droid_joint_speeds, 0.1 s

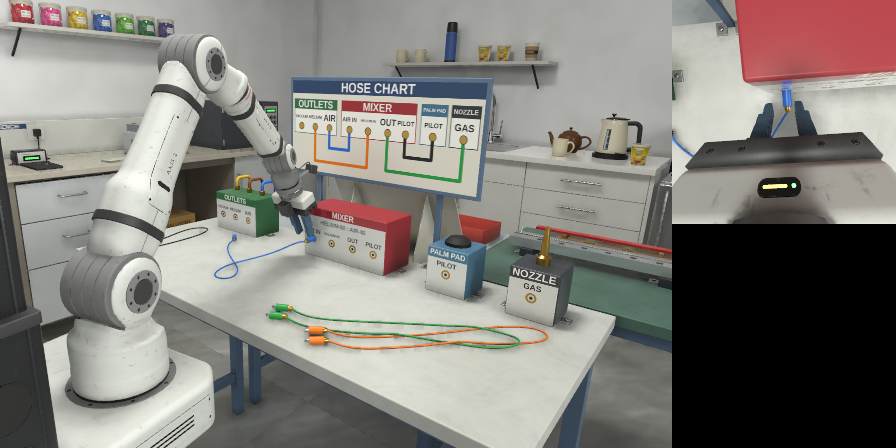R joints -7 28 101 -15 28 28, 682 49 79, 41 -7 -91, -17 -99 0, 30. Torso joints 379. Base. Camera -392 -636 450, 85 46 -27, 49 -87 2

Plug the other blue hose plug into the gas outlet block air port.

[-0.27, -0.06, 0.00, 0.35, -0.02, -0.41, 0.69, 0.000, 0.000, 0.000, 0.00]
